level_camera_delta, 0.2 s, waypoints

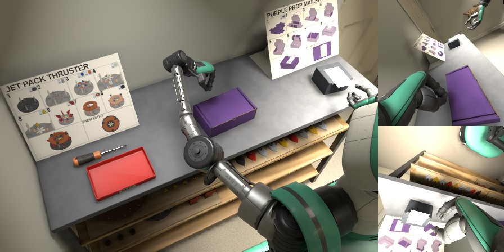R 663 899 874, -20 16 97, -23 95 -20, 22, tips 15 28 124, 23 65 126, 6 65 125, -10 41 66, -21 39 59. L 81 861 854, 16 99 1, -74 13 -66, 0, tips 15 -40 124, 24 -48 125, 7 -50 125, -10 -41 61, -22 -41 55. Base. Camera 1035, 1 79 61, 100 -1 0

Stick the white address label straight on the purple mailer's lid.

R525523513515490482501t500500500r500500499l501500499 L500501500500500500500t500495498i500498500m500501500r500500500l501500500 B500500500
